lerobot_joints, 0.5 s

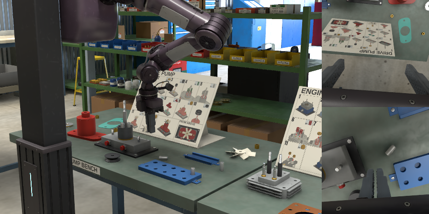R joints 46 51 -98 122 -62 -49 -17, 239 -160 112, 6 -1 -100, -22 -98 0, 5. L joints 140 14 -124 87 -76 49 154, 504 91 550, 0 0 -100, 0 100 0, 110. Torso joints 920. Base. Camera -908 -1269 574, 71 66 -23, 68 -74 -1
{"right_j1.pos": 45.9, "right_j2.pos": 51.2, "right_j3.pos": -98.4, "right_j4.pos": 122.1, "right_j5.pos": -61.7, "right_j6.pos": -49.0, "right_j7.pos": -17.0, "right_grip.pos": 4, "left_j1.pos": 140.4, "left_j2.pos": 14.4, "left_j3.pos": -124.3, "left_j4.pos": 87.0, "left_j5.pos": -75.7, "left_j6.pos": 49.0, "left_j7.pos": 153.7, "left_grip.pos": 100, "t1.pos": 920.3, "forward.pos": 0.0, "left.pos": 0.0, "turn_left.pos": 0.0}

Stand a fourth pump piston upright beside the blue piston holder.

{"right_j1.pos": 44.3, "right_j2.pos": 56.3, "right_j3.pos": -91.5, "right_j4.pos": 109.1, "right_j5.pos": -60.8, "right_j6.pos": -20.3, "right_j7.pos": -13.8, "right_grip.pos": 28, "left_j1.pos": 140.4, "left_j2.pos": 14.5, "left_j3.pos": -124.3, "left_j4.pos": 87.1, "left_j5.pos": -75.7, "left_j6.pos": 49.0, "left_j7.pos": 153.7, "left_grip.pos": 100, "t1.pos": 920.2, "forward.pos": 0.1, "left.pos": 0.1, "turn_left.pos": 0.0}
